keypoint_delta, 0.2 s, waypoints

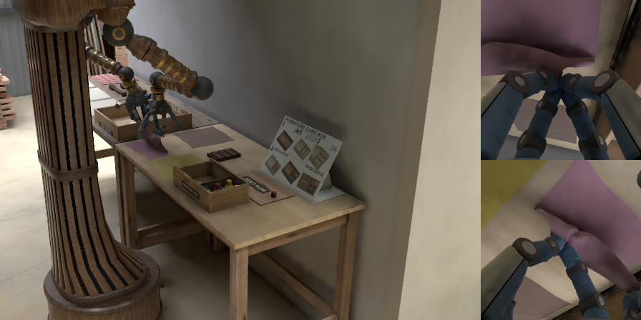R -410 1080 2939, 0 100 0, -54 0 84, 0, tips 0 -8 180, 116 0 177, 0 11 181, -116 0 177. L -511 1080 3076, 30 95 -5, -94 30 18, 1, tips 0 12 179, 13 -1 179, 1 -8 182, -10 1 181. Base. Camera 2045, 0 39 92, 100 -1 0

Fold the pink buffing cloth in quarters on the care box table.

R486512490t500509495i500500500m500486493r500500500 L494510495487502489479506490t500491495i486501492m498519489r518499489 B500500500
